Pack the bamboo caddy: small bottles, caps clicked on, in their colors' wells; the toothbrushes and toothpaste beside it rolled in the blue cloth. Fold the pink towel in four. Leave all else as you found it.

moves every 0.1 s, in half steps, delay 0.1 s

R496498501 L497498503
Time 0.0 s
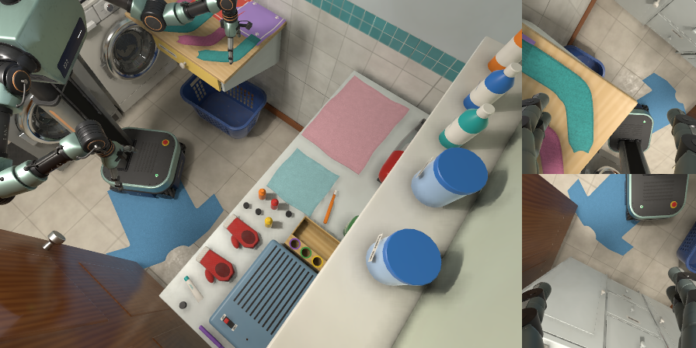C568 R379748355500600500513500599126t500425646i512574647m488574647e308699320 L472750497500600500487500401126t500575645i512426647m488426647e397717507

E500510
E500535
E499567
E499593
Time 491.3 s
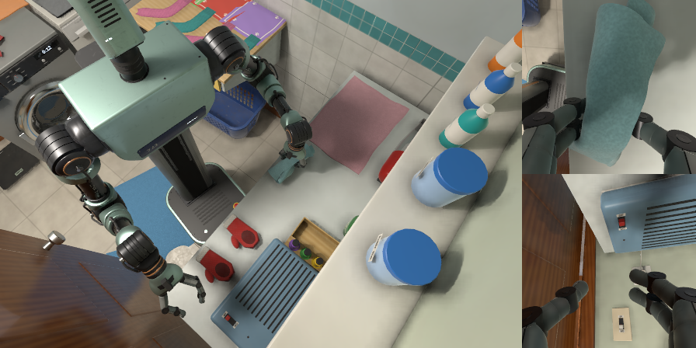C568 R450731243549564442576500565045t500468645i512531646m488530646e373740318 L532776373500600500578500438024t500522645i512481647m488480646e499729444

hold
hold
hold
hold
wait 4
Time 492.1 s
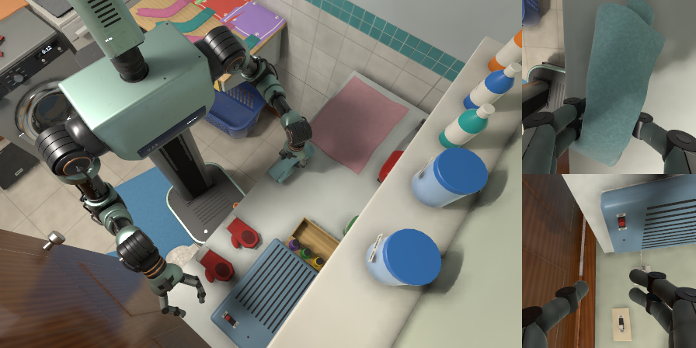C568 R450731243549564442576500565045t500468645i512531646m488530646e373740318 L532776373500600500578500438024t500522645i512481647m488480646e499729444

Li500509497
hold
hold
hold
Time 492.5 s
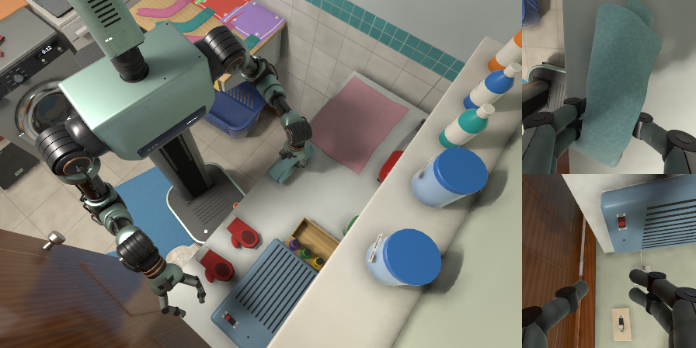C568 R450731243549564442576500565045t500468645i512531646m488530646e373740318 L532776373500600500578500438024t500522645i512481647m488480646e499729444

hold
hold
hold
hold
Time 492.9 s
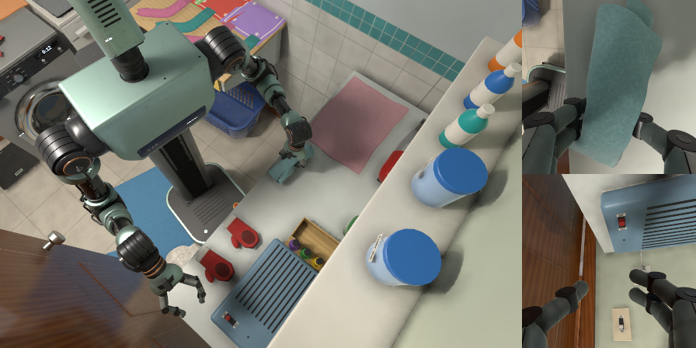C568 R450731243549564442576500565045t500468645i512531646m488530646e373740318 L532776373500600500578500438024t500522645i512481647m488480646e499729444

hold
hold
hold
hold
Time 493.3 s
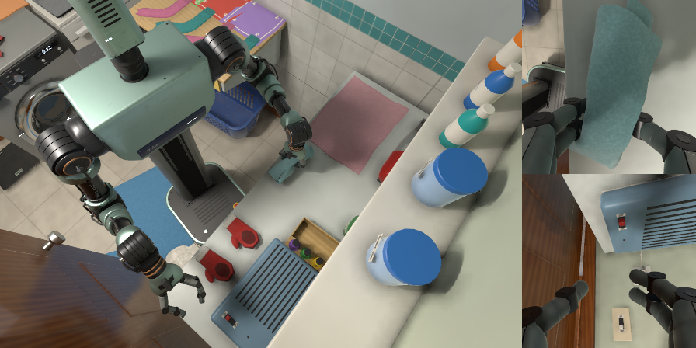C568 R450731243549564442576500565045t500468645i512531646m488530646e373740318 L532776373500600500578500438024t500522645i512481647m488480646e499729444

hold
hold
hold
hold
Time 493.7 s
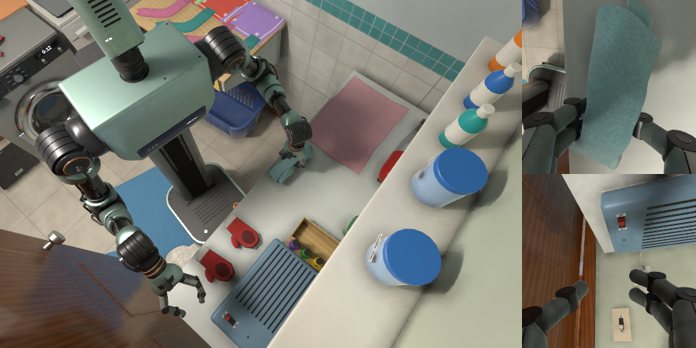C568 R450731243549564442576500565045t500468645i512531646m488530646e373740318 L532776373500600500578500438024t500522645i512481647m488480646e499729444

hold
hold
hold
hold
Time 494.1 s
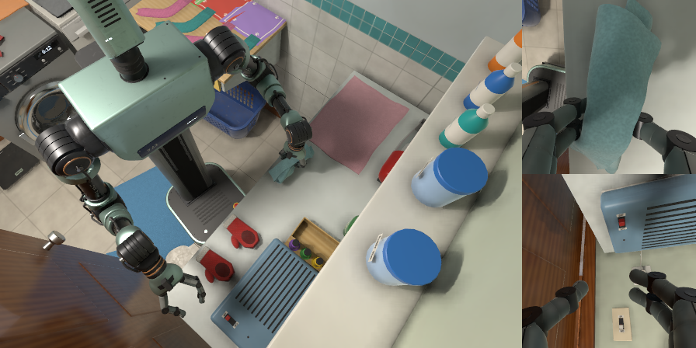C568 R450731243549564442576500565045t500468645i512531646m488530646e373740318 L532776373500600500578500438024t500522645i512481647m488480646e499729444

hold
hold
hold
L500494497498494499500
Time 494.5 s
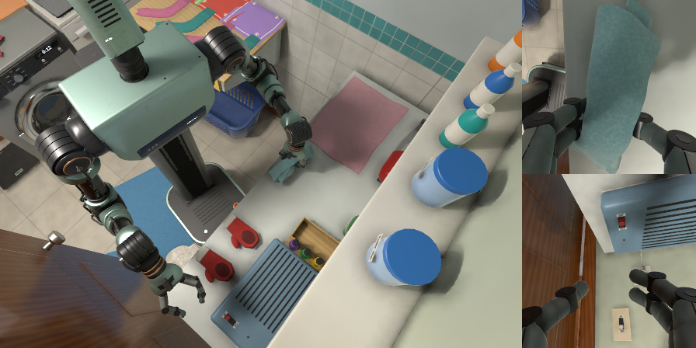C568 R450731243549564442576500565045t500468645i512531646m488530646e373740318 L532776373500600500578500438024t500522645i512481647m488480646e499729444

L501488493497488500500
L500484487497484500500
L500482484496480499500
L501480483496476499500
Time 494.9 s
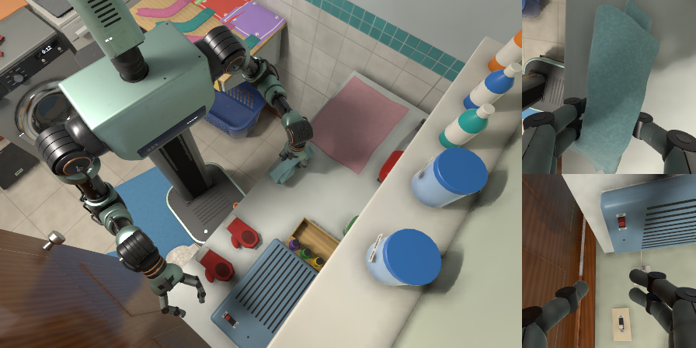C568 R451731243549564442576500565045t500468645i512531646m488530646e373740318 L533774370500600498584498445024t500522645i512481647m488480646e500729443

L501478483494474500500
L501480480493474499500
L501482480494476498500
L500482479496476499500
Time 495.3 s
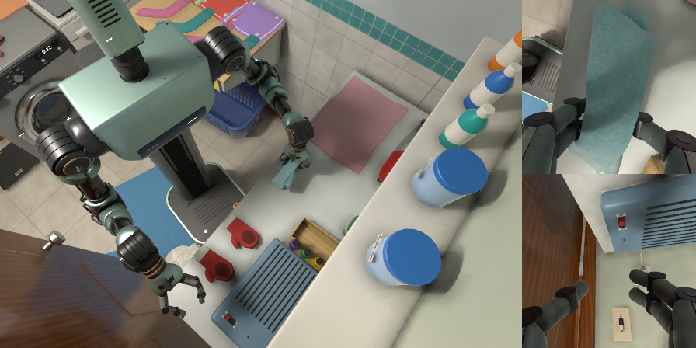C568 R451731243549564442576500565045t500468645i512531646m488530646e373740318 L534770366502600494592496462024t500522645i512481647m488480646e501730441

L500484479494476500500
L500488479494474500500
L499488476494476500500
L499488476495476503500
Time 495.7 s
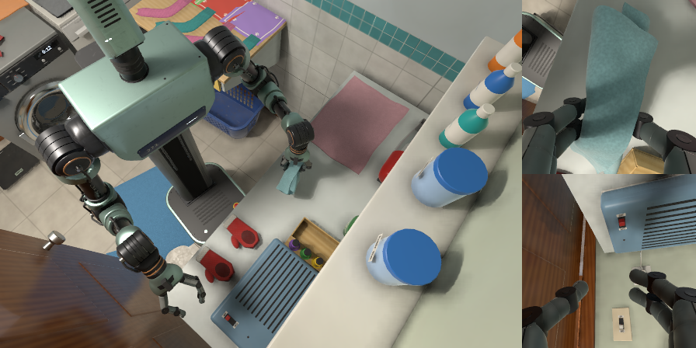C568 R450731243549564442576500565045t500468645i512531646m488530646e373740318 L534767361503599490598495480024t500522645i512481647m488480646e500732436

L498490477496476505500
L498490477496476505500
L498492475493474505500t500495499i500505499m500505499
L498492475493476505500i500504500
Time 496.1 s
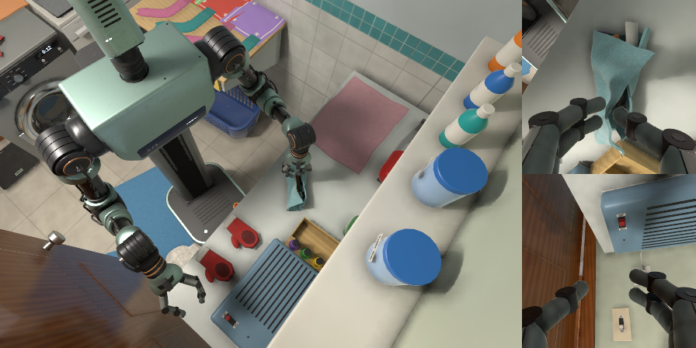C568 R450731243549564442576500565045t500468645i512531646m488530646e373740318 L534765356502599487600498498008t500513642i512489644m488486644e498735430

L497494476496476505500t500497500m500503500
L496494481497480503500t500503504i500499503m500499503
Lt500502504i500499503m500499503
Lt500501503i500500502m500500502
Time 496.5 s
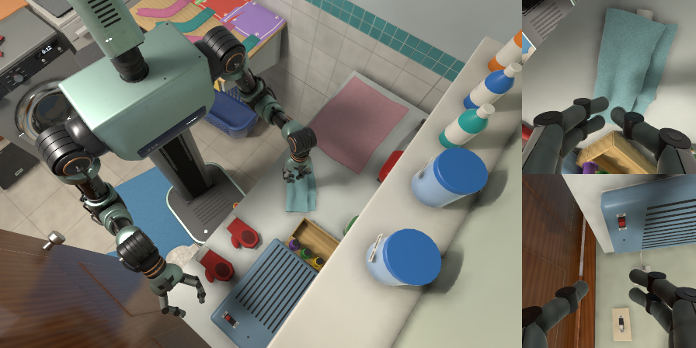C568 R450731243549564442576500565045t500468645i512531646m488530646e373740318 L533764351501599485599501514005t500512644i512491645m488488645e496737424

Lt500497501i500504501m500504501
Lt500495500i500505500m500505500
Lt500499500i500499500m500502500
L505500504498502499500
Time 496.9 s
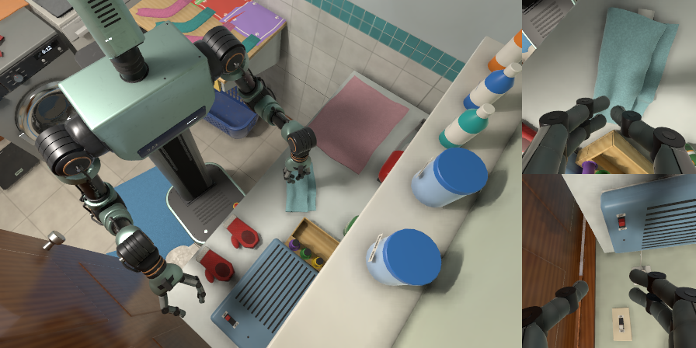C568 R450731243549564442576500565045t500468645i512531646m488530646e373740318 L533764351501599484599501514000t500509646i512493647m488491647e496737423

L511500509497504500500t500505500i500494500m500496500
L514500514496506502500i500495500
L518502515494508500500t500504500i500495500m500496500
L520504517493508499500t500505500i500494500m500495500
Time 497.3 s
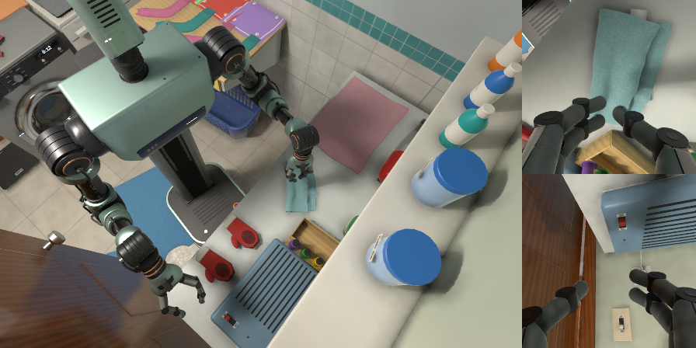C568 R450731243549564442576500565045t500468645i512531646m488530646e373740318 L536764352500598482599502511008t500513646i512488647m488488647e501735428

L521504518494508498500
L520502517494508498500t500506500i500494500m500493500
L520502517493508499500t500504500i500496500m500496500
L518504515493508499500t500507500i500493500m500493500
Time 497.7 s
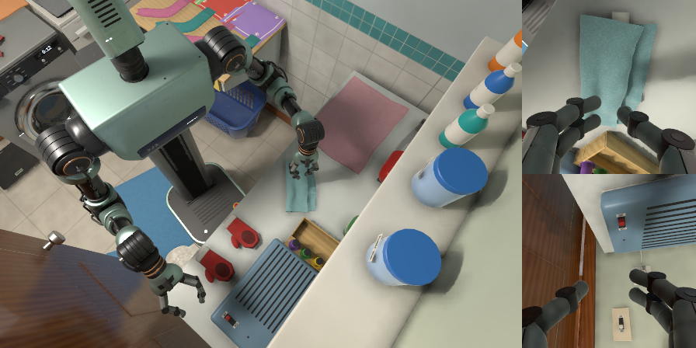C568 R450731243549564442576500565045t500468645i512531646m488530646e373740318 L541766356500598478600501505019t500519646i512482647m488483647e508728438

L517506517494508500500t500504500i500496500m500496500
L517506517494508500500t500508500i500492500m500492500
L518506515493508499500t500504500i500496500m500496500
L517504514493508499500t500508500i500492500m500492500
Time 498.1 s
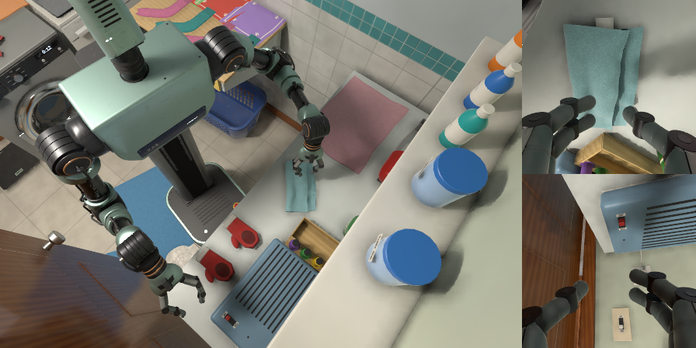C568 R451731243549564442576500565045t500468645i512531646m488530646e373740318 L545767359499596474600501499032t500525646i512476647m488476647e514719447

L516506516493508499500t500503500i500496500m500496500
L516506516493508499500t500508500i500492500m500492500
L516506516494508500500t500503500i500496500m500496500
L514506514494508500500t500508500i500492500m500492500
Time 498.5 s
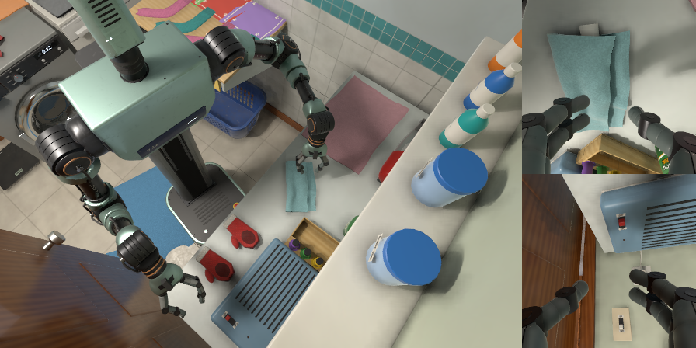C568 R451731243549564442576500565045t500468645i512531646m488530646e373740318 L549769362497595469600500492045t500532646i512469647m488469647e519710453

L514508514494508500500t500504500i500496500m500496500
L513508516494508500500t500509500i500491500m500491500
L513508516493506499500t500504500i500496500m500496500
L514508514492506501500t500509500i500491500m500491500
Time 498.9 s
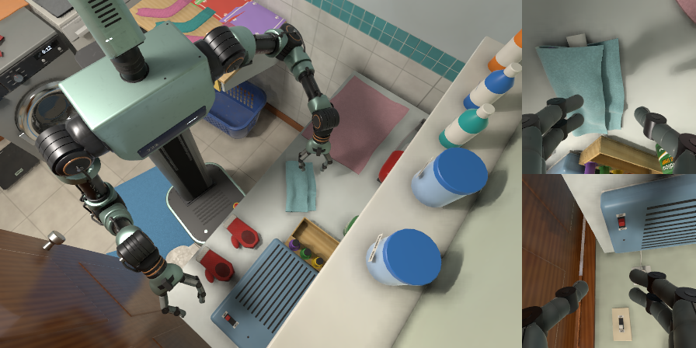C568 R451731243549564442576500565045t500468645i512531646m488530646e373740318 L552771365495594465599501487059t500539646i512462647m488463647e523703456

L514510514493508502500t500504500i500496500m500496500
L514512514494508500500t500509500i500491500m500491500
L512512513494506500500t500504500i500496500m500496500
L512512513493506502500t500508500i500491500m500491500
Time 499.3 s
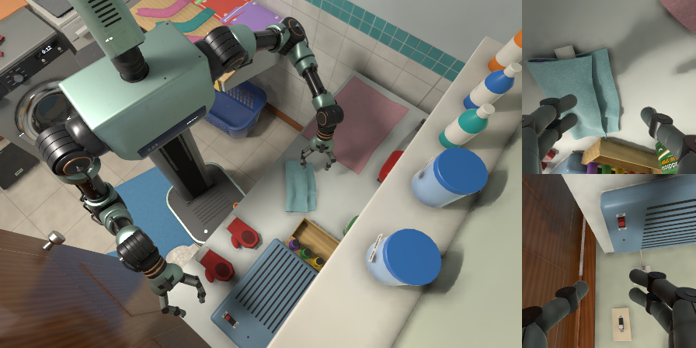C568 R451731243549564442576500565045t500468645i512531646m488530646e373740318 L556774368492592461598501481074t500546646i512455647m488455647e524699458

L511512515493508502500t500504500i500495500m500495500
L511512515494506500500t500508500i500492500m500491500
L511512512493506499500t500504500i500496500m500496500
L511514512493506499500t500508500i500492500m500492500
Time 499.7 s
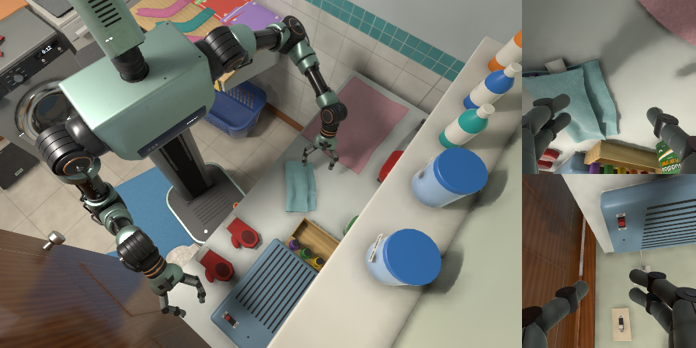C568 R451731243549564442576500565045t500468645i512531646m488530646e373740318 L559777371489590457597501477088t500553646i512448647m488448647e524698459

L508514512493508502500t500503499i500497499m500497499
L507512511494506500500t500508499i500493499m500493499
L507510511494506500500t500503500i500497500m500497500
L504508508t500506500i500494500m500494500
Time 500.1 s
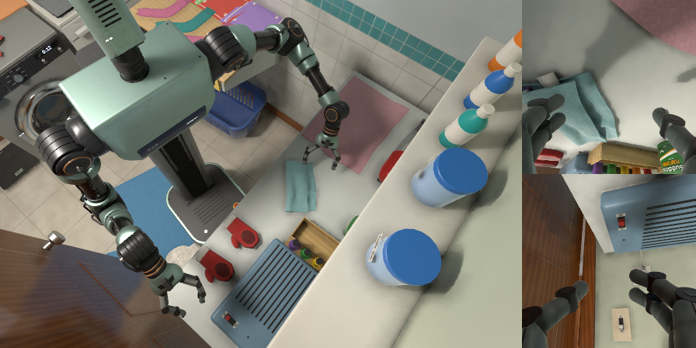C568 R451731243549564442576500565045t500468645i512531646m488530646e373740318 L561780373486587453596500472100t500560645i512442647m488442646e523699458

L502506504497502500500
L500502503
hold
hold
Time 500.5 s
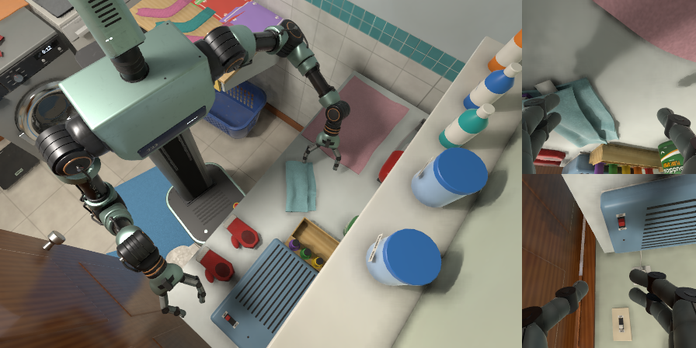C568 R451731243549564442576500565045t500468645i512531646m488530646e373740318 L562781374485586452595500470109t500564646i512438647m488437647e523701458

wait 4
L497496500
hold
hold
Lt500499500i500501500m500501500
L494494498503494500500
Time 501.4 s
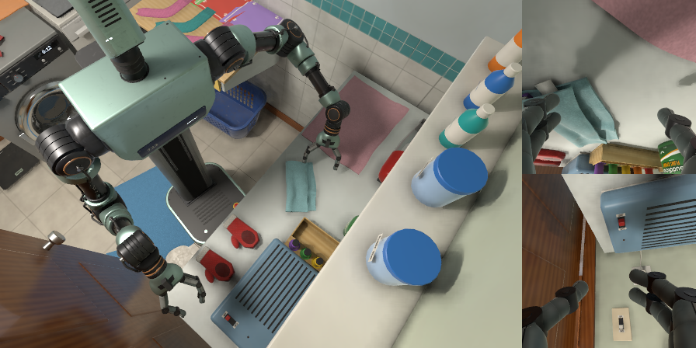C568 R451731243549564442576500565045t500468645i512531646m488530646e373740318 L562781374485586452595500470109t500564646i512438647m488437647e523701458

L492488494507484501500t500497500i500503500m500503500
L492484491510476501500t500493501i500504501m500504501
L491482489513472500500t500497500i500503500m500503500
L488480490516470500500t500497500i500504500m500504500
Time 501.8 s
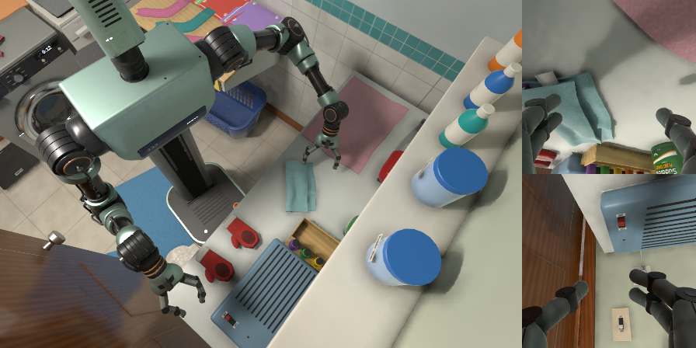C568 R451731243549564442576500565045t500468645i512531646m488530646e373740318 L561780372490589455598501480104t500561646i512440647m488440647e524699459

L489480488516468500500i500501500m500502500
L490482487513466500500t500490501i500508501m500509501
L490482487514466502500t500498500i500504500m500504500
L491486489516468500500t500498500m500504500
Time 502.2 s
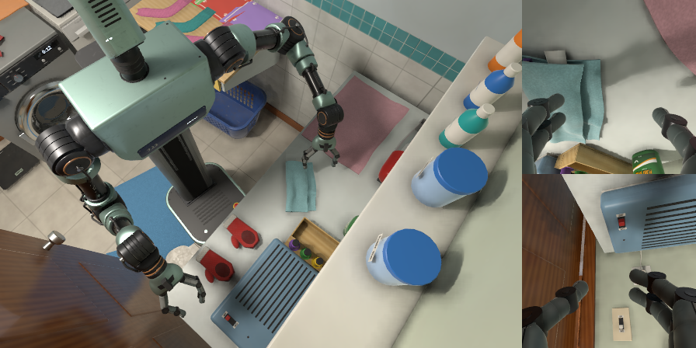C568 R451731243549564442576500565045t500468645i512531646m488530646e373740318 L560776370499593463600503504096t500557646i512443647m488444647e524699459

L492488488516466500500t500500499i500502499m500503499
L492490488513464500500i500503499m500503499
L490494487512466502500t500497500
L492498488510466503500i500502500m500502500
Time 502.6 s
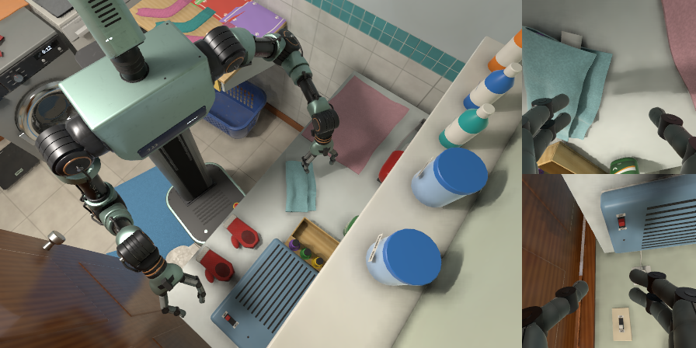C568 R451731243549564442576500565045t500468645i512531646m488530646e373740318 L558774368507596474596501530087t500554646i512448647m488450647e520709454

L492498488506466505500t500491500i500507500m500507500
L492498488505464507500t500498500i500501500m500500501
L493498489503464505500t500497500i500504500m500503500
L493498489503464505500t500503500i500497500m500497500
